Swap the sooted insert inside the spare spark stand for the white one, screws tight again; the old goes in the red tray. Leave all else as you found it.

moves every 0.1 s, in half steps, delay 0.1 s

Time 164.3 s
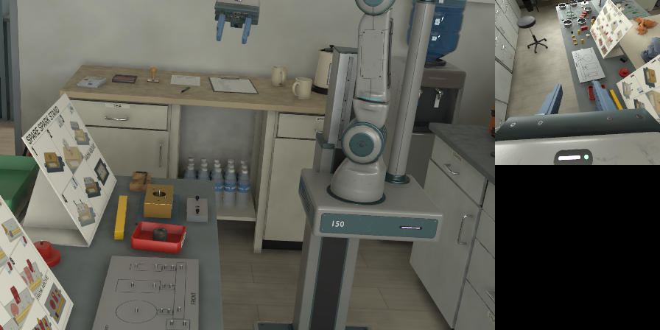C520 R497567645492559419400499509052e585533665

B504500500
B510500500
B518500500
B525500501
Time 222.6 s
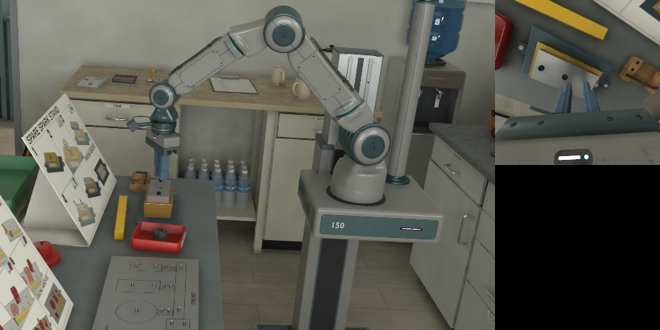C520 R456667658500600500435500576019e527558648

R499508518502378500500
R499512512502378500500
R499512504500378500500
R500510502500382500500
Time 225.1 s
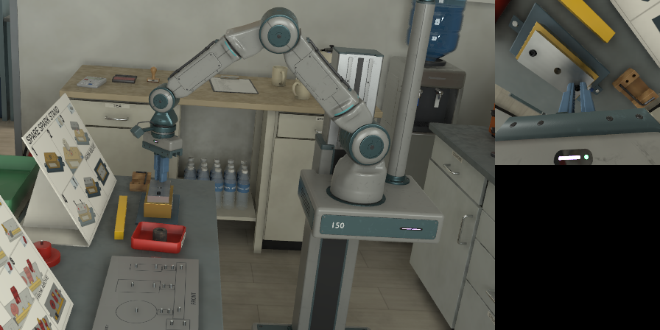C520 R455670662500600500431500573009e525560651

R500502500500628500500
R500502500500628500500
R500502500500628500500
R500502500500626500500
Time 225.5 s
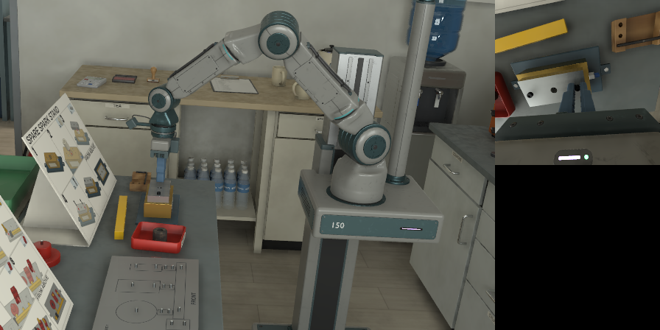C520 R455670662500600500514500599009e525562642

R500502500498626500500
R500502500498628500500
R500502500500628500500
R500502500500628500500
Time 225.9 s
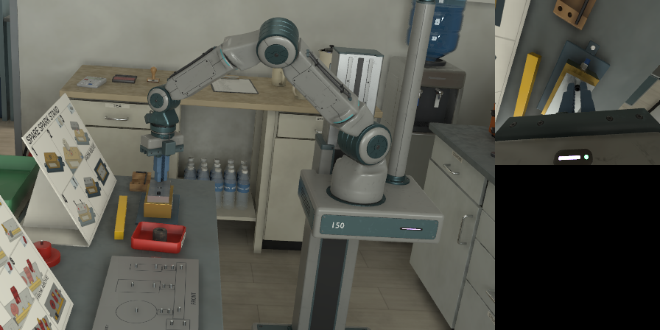C520 R455670662501600499586500551009e524565634

R500502500500628500500
R500502502500628500500e498530452
R500502502500628500500
R500502502500628500500
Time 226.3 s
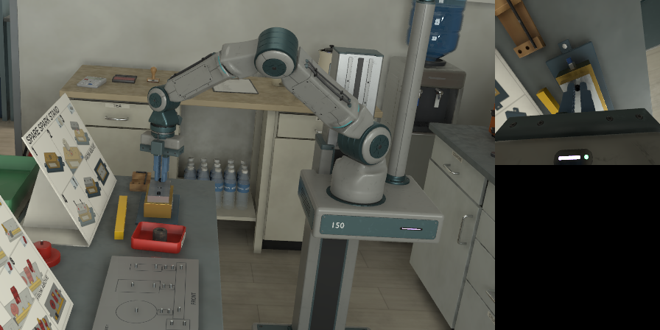C520 R455670661500600499589499455009e523572623

R500502502502628500500
R500502502502628500500
R500502502500602500500
R500502502500554500500
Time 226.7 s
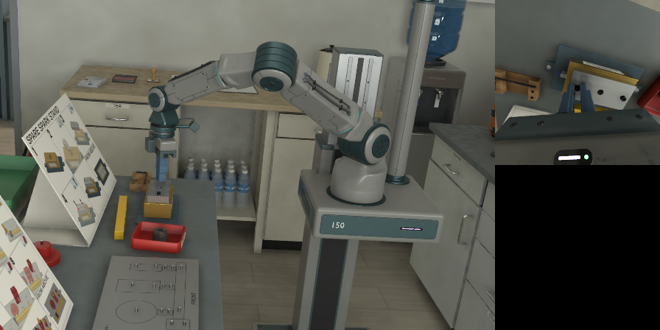C520 R455670661500600500531500405009e523577618

hold
hold
hold
R500502502502448500510
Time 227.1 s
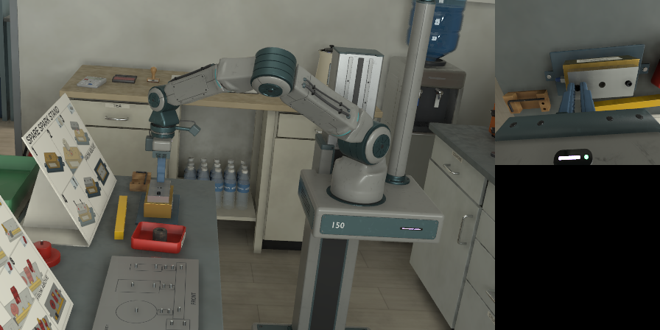C520 R455670661500600500507500400009e522579616

R500502502502398500507
R500500500500372500500
R502498500500372500500e504470534
R500498500500372500500
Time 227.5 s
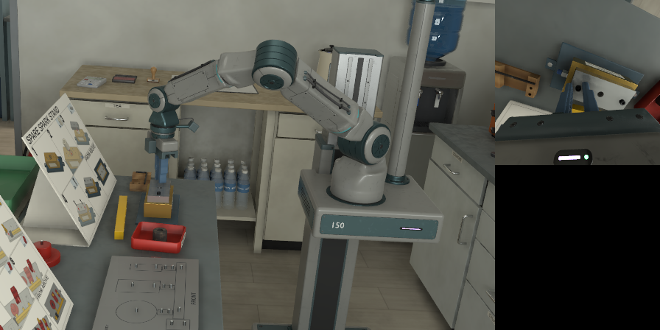C520 R455671662500600500559500419016e523574620

R500500500500372500500
R500498500500372500500
R502500500500372500500
R500500498500372500500
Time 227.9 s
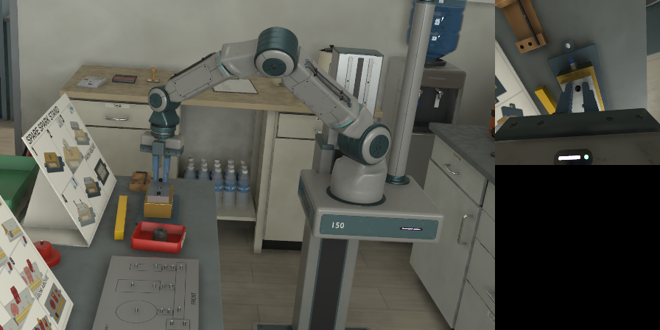C520 R455670662500600500600500506016e524567630

R500500500502372500500
R500498500502372500500
R500498500502372500500
R500498500500372500500
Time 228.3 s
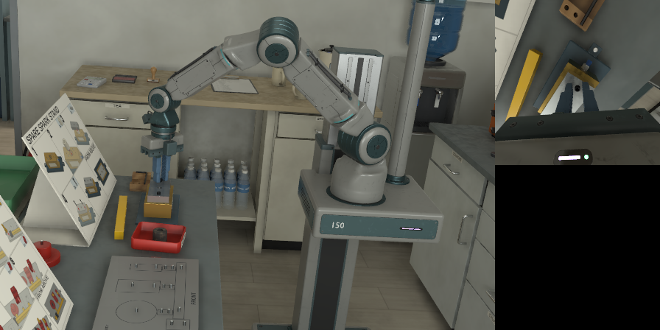C520 R455671662500600500557500582016e525563639

R500500500500372498500
R500500500500374498500
R500500500502374500500
R500498500502372500500
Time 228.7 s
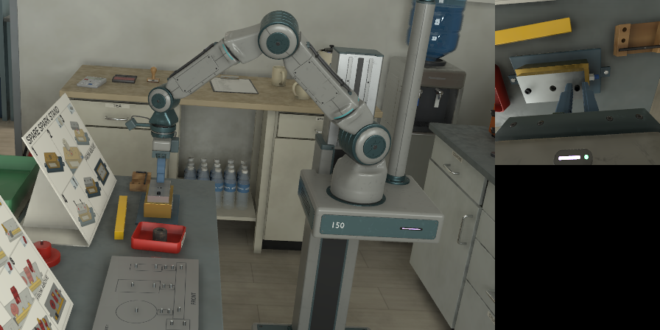C520 R455671662501600500472500596016e525561647

R500498500500372500500
R500500500500372500500
R500500500500372500500
R502498499502372500500
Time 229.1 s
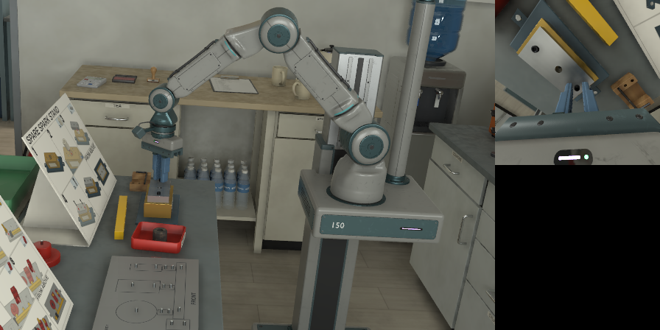C520 R455671662500600500407500538016e525559656

R500498500500372500500
R500500500500372500500
R500500500500382500500
R500500500500422500500
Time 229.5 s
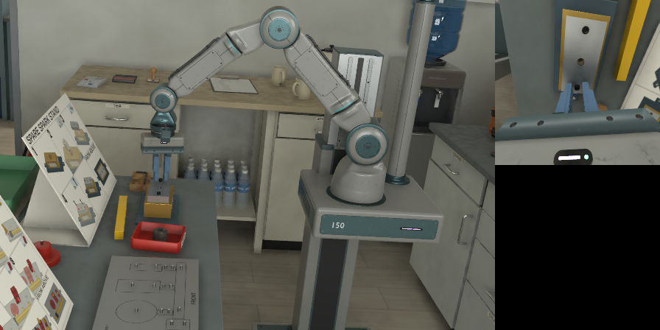C520 R455670662500600500413500451016e525559664

R500500500500468500500
R500500500
hold
hold
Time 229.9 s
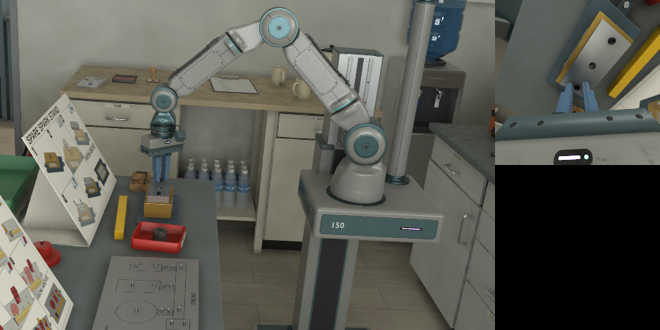C520 R455670662500600500427500432016e525559665

R500500500500550500484
R500500500500600500500
R500500500500626500500
R500500498500628500500
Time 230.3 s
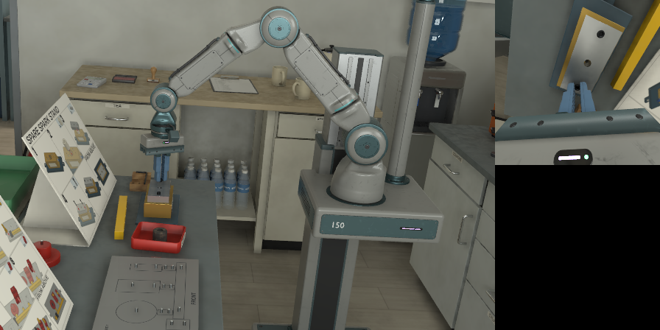C520 R455670662500600500405500469009e525559660

R500500498500628500500
R500500500500628500500
R500500500498628501500
R498500500498628501500
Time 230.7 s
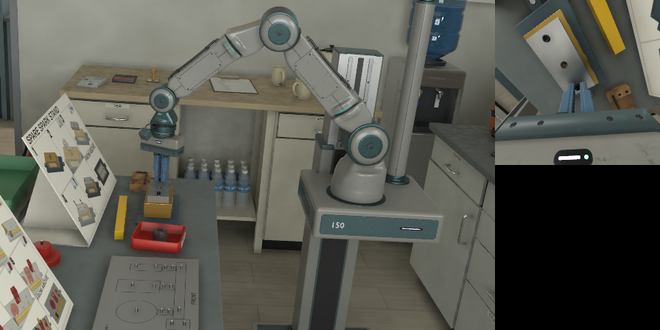C520 R455670662500600500417500555009e525559652

R498500500500628500500
R498500500500628500500
R498500500500628500500
R498500500500628500500
